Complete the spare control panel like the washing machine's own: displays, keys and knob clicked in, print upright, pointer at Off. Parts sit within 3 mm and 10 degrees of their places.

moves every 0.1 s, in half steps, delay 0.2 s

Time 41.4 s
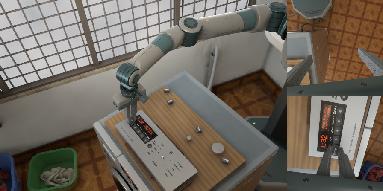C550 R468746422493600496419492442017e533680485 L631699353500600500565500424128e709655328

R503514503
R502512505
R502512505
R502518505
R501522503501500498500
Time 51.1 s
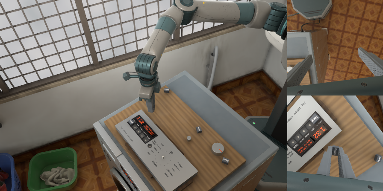C550 R486742430502600500540499592017e531669499 L631699353500600500565500424128e709655328

R436506442492568512500
R455510459492550512500
R472512479493530510500
R487512494
hold
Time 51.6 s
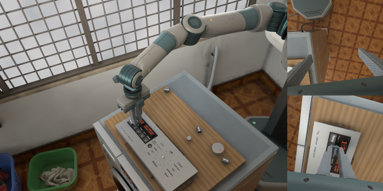C550 R472743417496600497579505561017e536675480 L631700353500600500565500424128e709655328

R500506504
hold
hold
hold
R503498503
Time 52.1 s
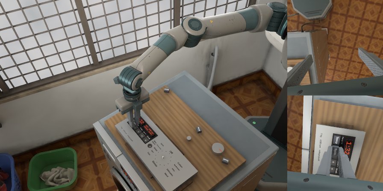C550 R471745416494600496581507558017e536676480 L631699353500600500565500424128e709655328

R503500503
R502506505
R502512505
R502516505
R502514505
R502512505
